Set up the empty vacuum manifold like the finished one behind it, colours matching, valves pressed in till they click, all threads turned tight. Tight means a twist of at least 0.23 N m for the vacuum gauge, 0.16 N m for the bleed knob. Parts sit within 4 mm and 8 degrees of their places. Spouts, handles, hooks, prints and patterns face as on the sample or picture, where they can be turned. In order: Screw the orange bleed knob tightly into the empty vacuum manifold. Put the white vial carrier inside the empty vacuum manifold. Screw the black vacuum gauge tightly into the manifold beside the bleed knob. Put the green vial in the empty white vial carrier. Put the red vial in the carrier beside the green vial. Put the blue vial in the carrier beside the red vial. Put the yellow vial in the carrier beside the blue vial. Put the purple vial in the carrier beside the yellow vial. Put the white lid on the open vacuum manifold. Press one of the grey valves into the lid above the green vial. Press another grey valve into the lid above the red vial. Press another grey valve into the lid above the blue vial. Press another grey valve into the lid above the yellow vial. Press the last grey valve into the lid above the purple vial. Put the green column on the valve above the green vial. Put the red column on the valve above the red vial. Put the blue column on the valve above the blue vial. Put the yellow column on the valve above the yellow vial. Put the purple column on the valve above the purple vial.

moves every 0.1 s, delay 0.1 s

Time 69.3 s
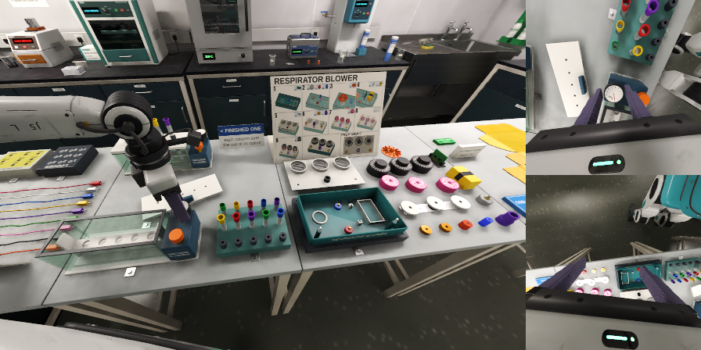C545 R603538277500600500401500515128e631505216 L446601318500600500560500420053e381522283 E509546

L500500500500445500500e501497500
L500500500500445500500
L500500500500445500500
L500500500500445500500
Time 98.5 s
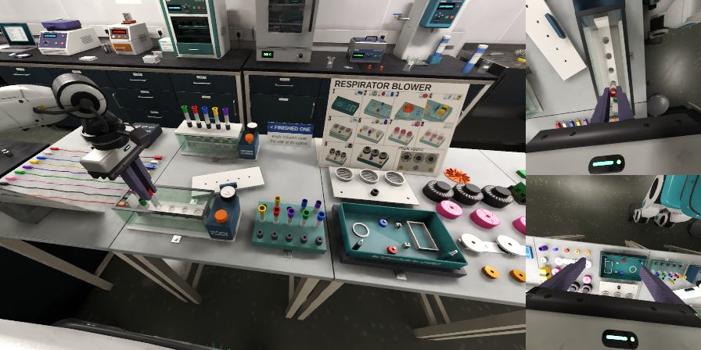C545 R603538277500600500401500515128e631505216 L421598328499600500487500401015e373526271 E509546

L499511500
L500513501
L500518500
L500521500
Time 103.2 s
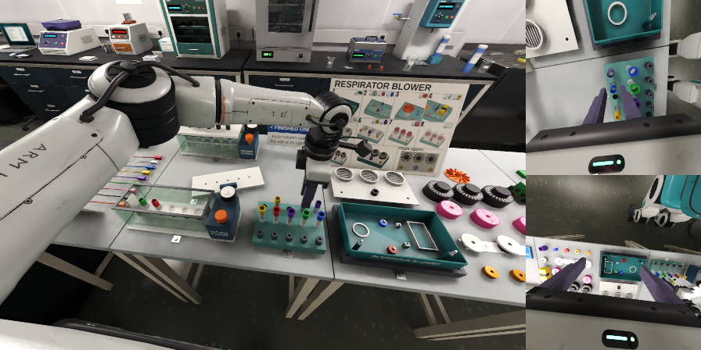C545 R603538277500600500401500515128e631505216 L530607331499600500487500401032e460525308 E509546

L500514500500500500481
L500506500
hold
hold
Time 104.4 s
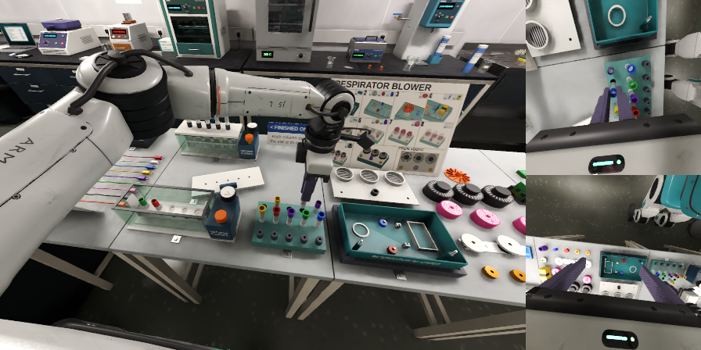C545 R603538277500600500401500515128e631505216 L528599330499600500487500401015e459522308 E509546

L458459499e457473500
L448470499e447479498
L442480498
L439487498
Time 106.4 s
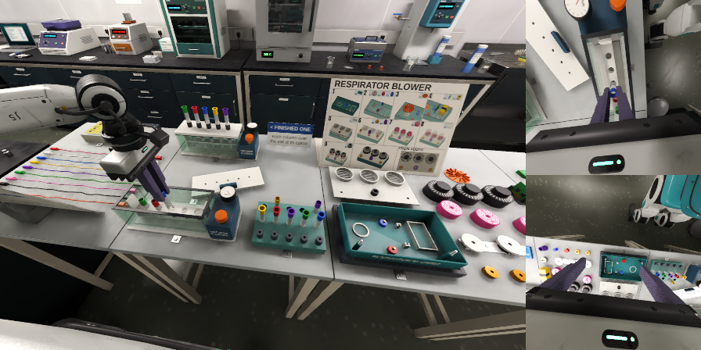C545 R603538277500600500401500515128e631505216 L431598327499600500487500401015e376525277 E509546

hold
L501503501e501498501
L501507501e501498501
L501510500
L500513500
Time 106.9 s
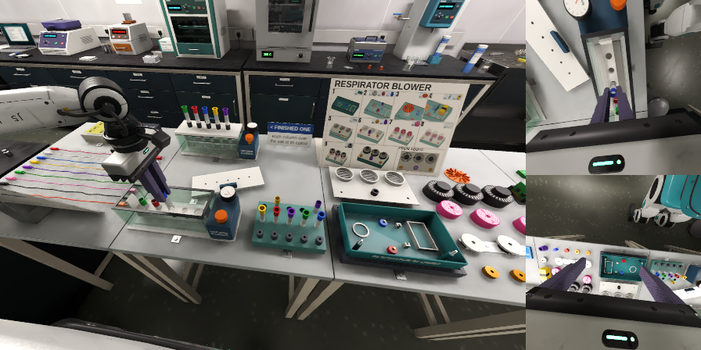C545 R603538277500600500401500515128e631505216 L431600327499600500487500401015e376524277 E509546

L500518500
L500521500
L500517500
L500510500
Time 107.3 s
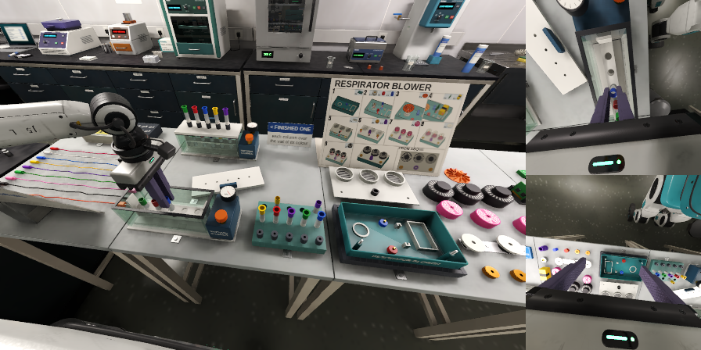C545 R603538277500600500401500515128e631505216 L432607327499600500487500401015e377527278 E509546

L500504500
hold
hold
L500500500500500500510
hold
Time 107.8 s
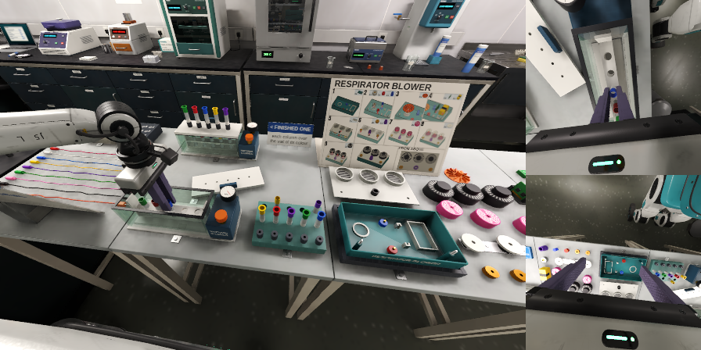C545 R603538277500600500401500515128e631505216 L431610327499600500487500401015e377527278 E509546

hold
hold
L500497500
L500490500
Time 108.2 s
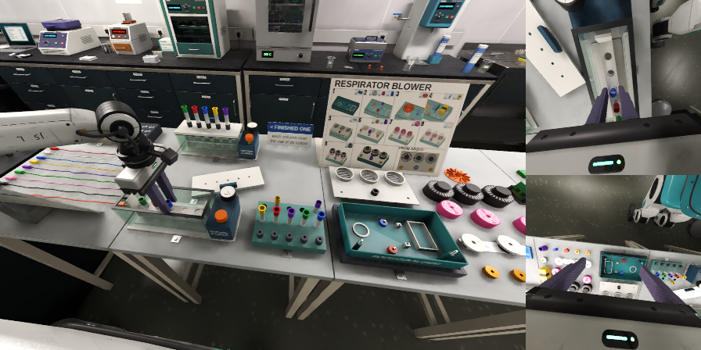C545 R603538277500600500401500515128e631505216 L431610327499600500487500401025e377527278 E509546

L505480500500500500507
L515470501
L530469502e515483516
L545478503500500500500
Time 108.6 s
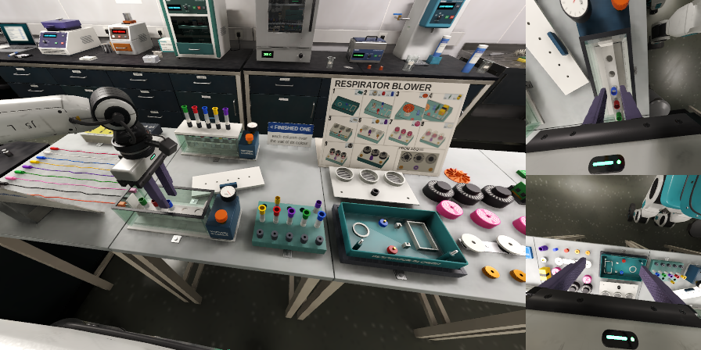C545 R603538277500600500401500515128e631505216 L434601327499600500487500401032e378525279 E509546

L555487504
L558492504
L559494503
L559497503e547490528
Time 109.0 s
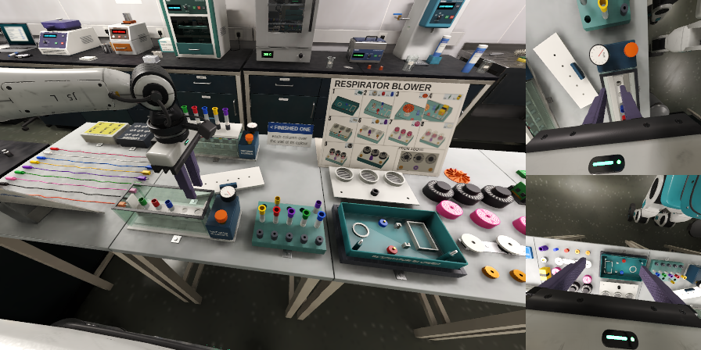C545 R603538277500600500401500515128e631505216 L457594329499600500487500401032e392519293 E509546

L559499504
L558500504
L558502503
L559505504
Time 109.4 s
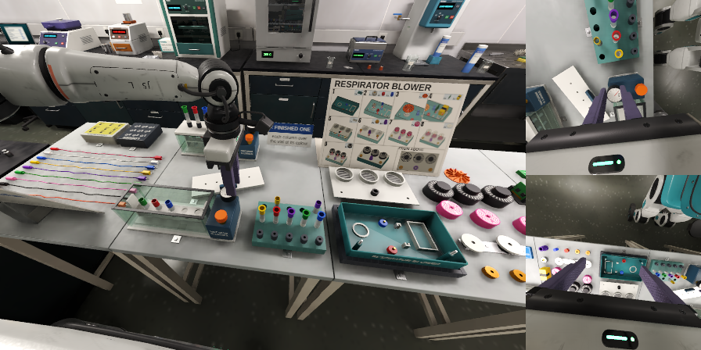C545 R603538277500600500401500515128e631505216 L483594331499600500487500401032e414516304 E509546

L554511504
L546519503
L532521503
L515519502
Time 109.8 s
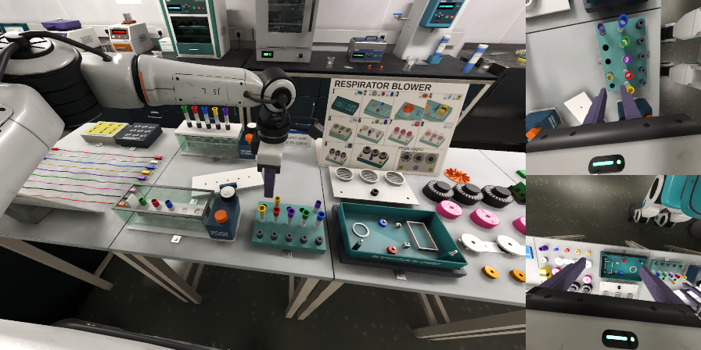C545 R603538277500600500401500515128e631505216 L506598332499600500487499401032e436520310 E509546

L503513501
L499506500
hold
hold
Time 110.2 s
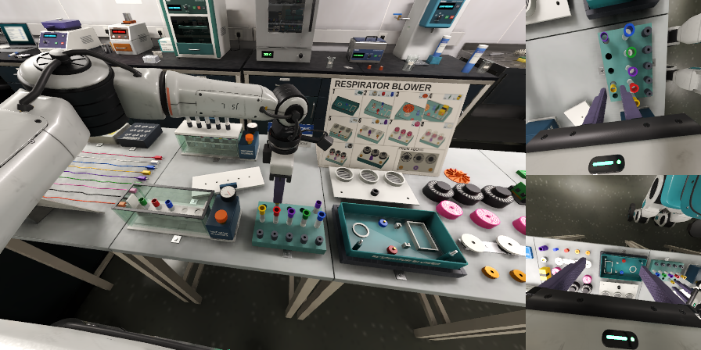C545 R603538277500600500401500515128e631505216 L510604333499600500487500401032e440523310 E509546

hold
L500508501e501501500
L500515501e502503500
L500518500e502508501
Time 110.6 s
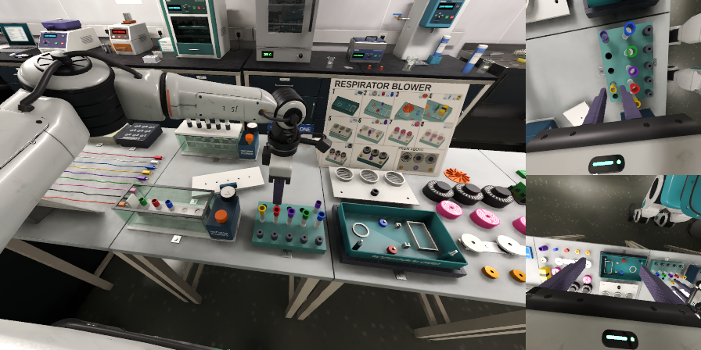C545 R603538277500600500401500515128e631505216 L510607333499600500487500401032e440523310 E509546

L500517500500500500481
L500510500
hold
hold
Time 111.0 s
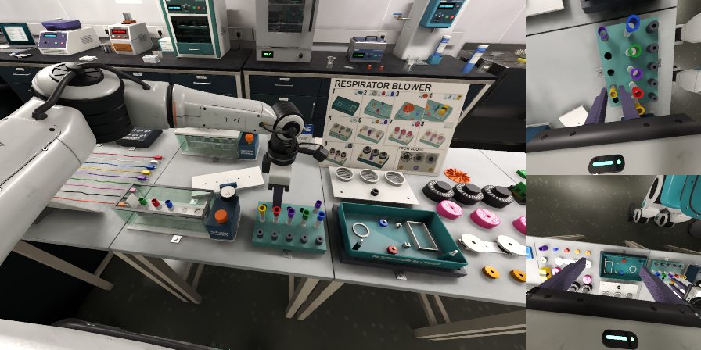C545 R603538277500600500401500515128e631505216 L510612333499600500487500401018e441526311 E509546

L500499501
L500492501
L500482500
L498466499
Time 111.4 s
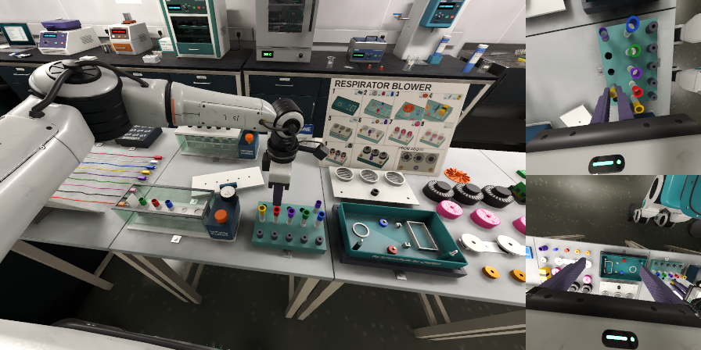C545 R603538277500600500401500515128e631505216 L510610333499600500487500401015e441526310 E509546

L494453499
L482448499
L469451497
L455462496
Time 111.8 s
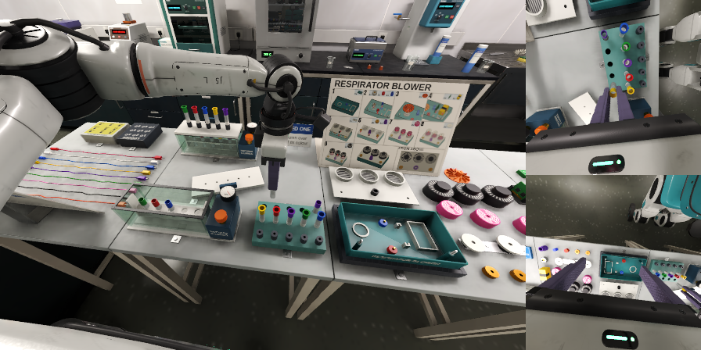C545 R603538277500600500401500515128e631505216 L504589333500600501487501401015e435516309 E509546

L445474495e449486486
L440485494e447492483
L438493494e446500480
L437500494e448506477
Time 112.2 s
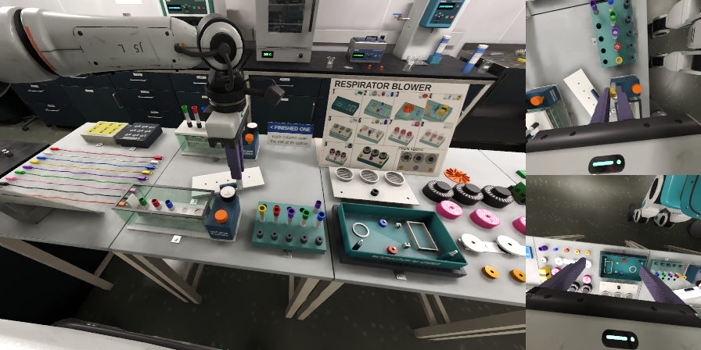C545 R603538277500600500401500515128e631505216 L480579330500600501487501401015e414510303 E509546

L437506495e449510473
L439512495
L443519494
L454530495
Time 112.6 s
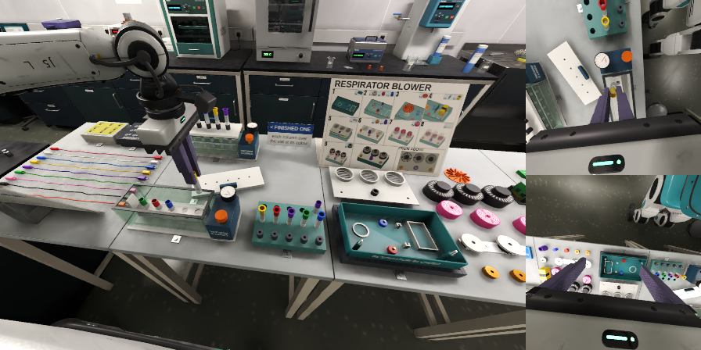C545 R603538277500600500401500515128e631505216 L453582327500600501487501401015e391515290 E509546

L467538497
L483533499
L495522499
L500511500
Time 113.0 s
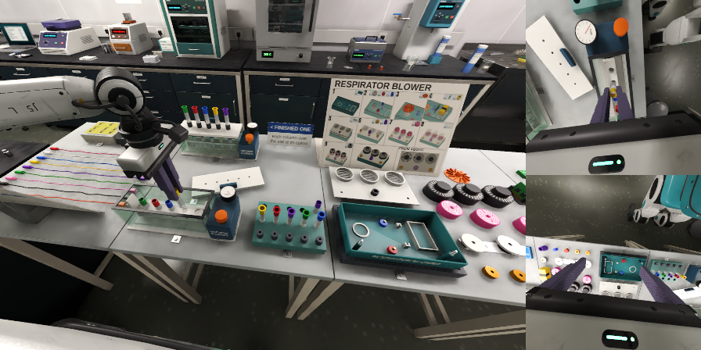C545 R603538277500600500401500515128e631505216 L441597326500600500487500401015e381523282 E509546

hold
hold
hold
L499503500
L499507500
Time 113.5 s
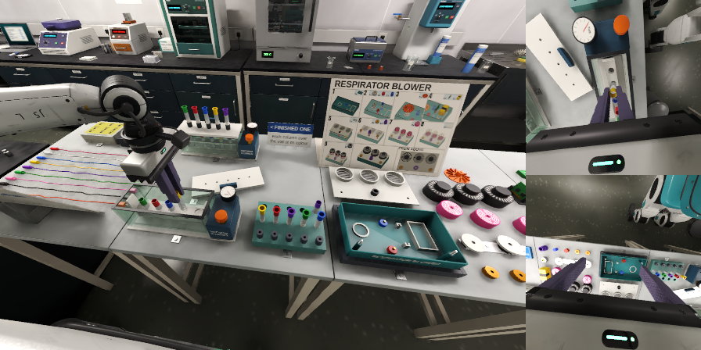C545 R603538277500600500401500515128e631505216 L441598326499600500487500401015e381524283 E509546

L499511500
L500513500e502501502
L500518500e500502501
L500520501
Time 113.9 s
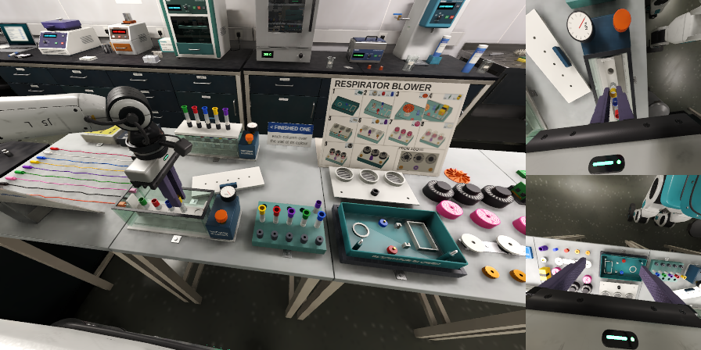C545 R603538277500600500401500515128e631505216 L441604326499600500487500401015e381525283 E509546

L500517500
L500510500
L500505500
L500501500
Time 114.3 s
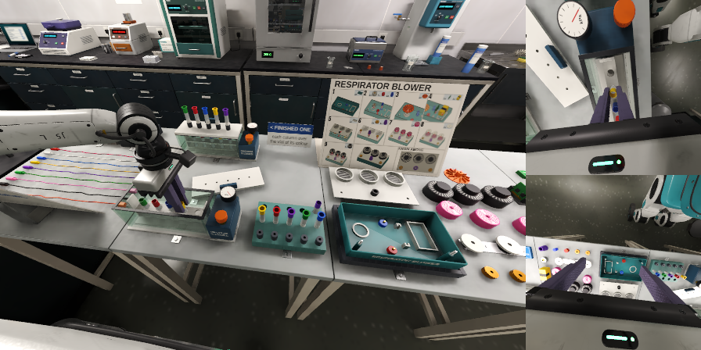C545 R603538277500600500401500515128e631505216 L441610326499600500487500401015e381527284 E509546

hold
hold
L500500500500500500510
hold
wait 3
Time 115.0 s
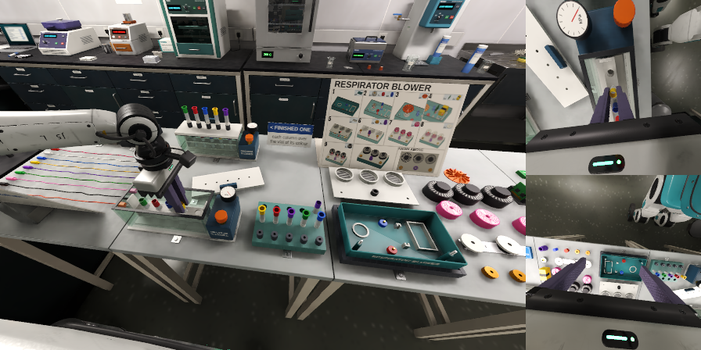C545 R603538277500600500401500515128e631505216 L441610326499600500487500401017e381527284 E509546

hold
L500496500
L500489500
L506478501500500500507
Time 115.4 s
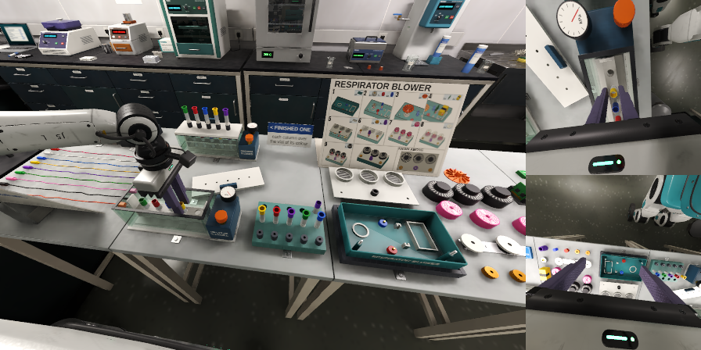C545 R603538277500600500401500515128e631505216 L441610326499600500487500401025e381527284 E509546

L516467501
L531467501
L548477501e531483526
L558487502e541484531
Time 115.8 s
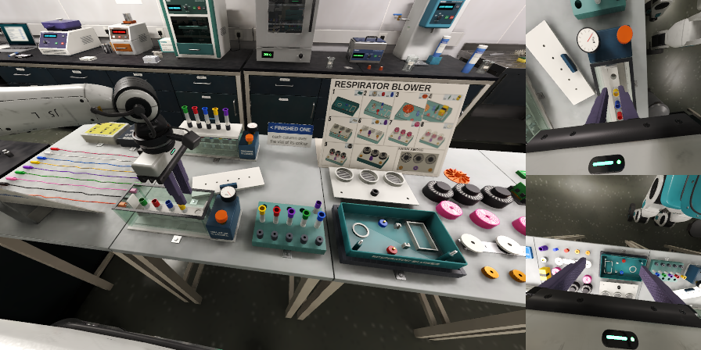C545 R603538277500600500401500515128e631505216 L448598326499600500487500401025e385523287 E509546

L561493502e547488531
L562497501e550492528
L562500501
L562501502
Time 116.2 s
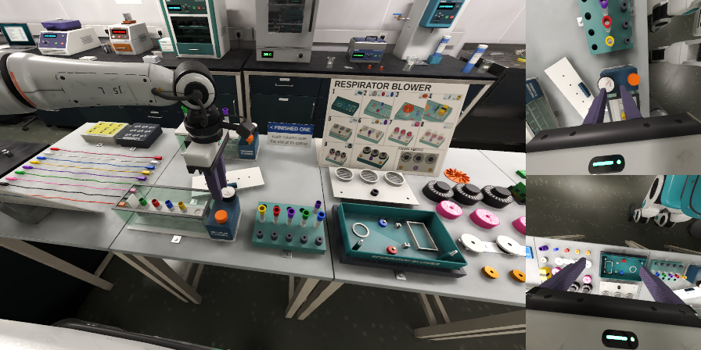C545 R603538277500600500401500515128e631505216 L475593327499600500487500401032e406517301 E509546

L562502502
L561503501
L561504501
L561505502
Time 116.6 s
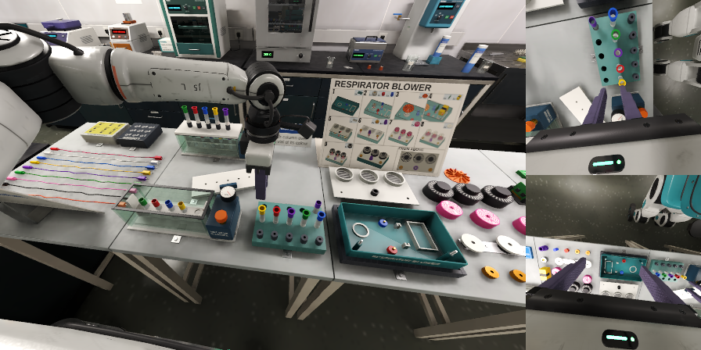C545 R603538277500600500401500515128e631505216 L502594328499600499487499401032e431518309 E509546

L561507503
L558510503
L553514502
L540517502
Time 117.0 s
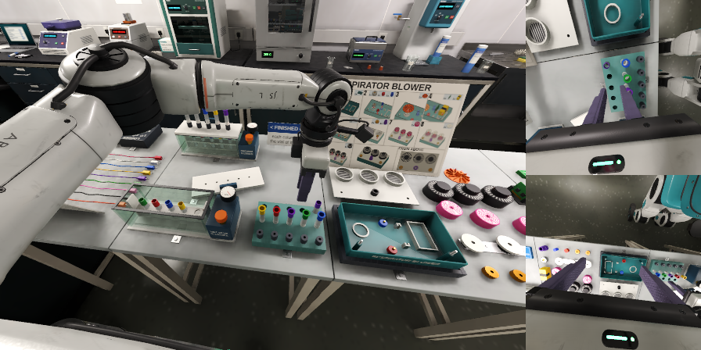C545 R603538277500600500401500515128e631505216 L528597329499600499487499401032e458522308 E509546

L520518503
L506513503
L501506502
hold
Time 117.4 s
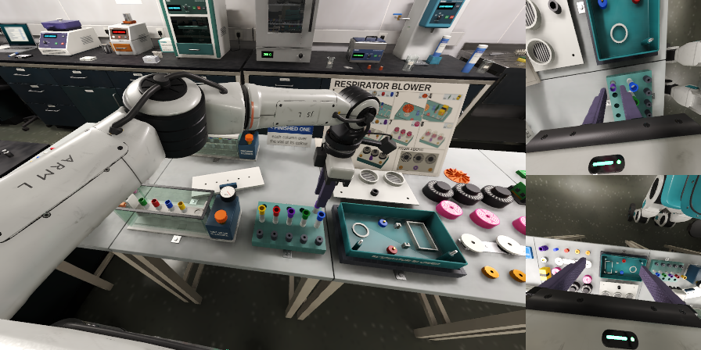C545 R603538277500600500401500515128e631505216 L540604329499600500487499401032e470528304 E509546

hold
hold
L499507500
L499515500
